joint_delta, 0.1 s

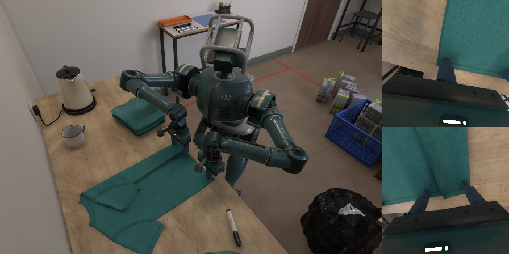R joints 111 22 -98 111 -71 82 -76, 363 -29 904, 0 1 -100, -31 -95 -1, 80. L joints 93 44 -82 111 96 -99 50, 417 163 896, 0 0 -100, -30 -95 0, 0. Torso joints 262. Base. Camera 999 464 1767, -61 -42 -67, -56 83 0

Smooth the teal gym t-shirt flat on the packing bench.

R514499509480510520485496 L513501495496509499497534 B500500500
